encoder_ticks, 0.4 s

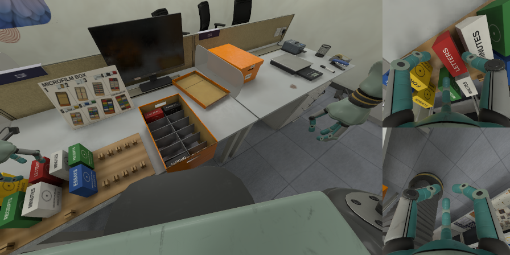R joints 56 100 -54 112 -119 112 -53, 291 -544 230, -2 1 -100, -86 -50 1, 28, tips 0 -22 147, 19 11 147, -19 11 147. L joints 84 83 -92 86 -121 99 -96, 393 589 138, 0 0 -100, 36 -93 0, 70, tips 0 43 147, 37 -22 147, -37 -21 147. Torso joints 348. Base. Head -10 52. Camera 97 -13 626, 60 -11 -79, -17 -98 0
2690,3189,1437,3318,691,3319,1441,28,0,-22,147,19,11,147,-19,11,147,3007,2990,998,3030,677,3170,958,70,0,43,147,37,-22,147,-37,-21,147,348,0,0,2048,1935,2640

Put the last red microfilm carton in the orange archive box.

2690,3189,1437,3318,691,3319,1441,28,0,-22,147,19,11,147,-20,11,147,2952,2980,988,3019,712,3083,998,70,0,43,147,38,-22,147,-38,-21,147,348,0,0,2048,1934,2640
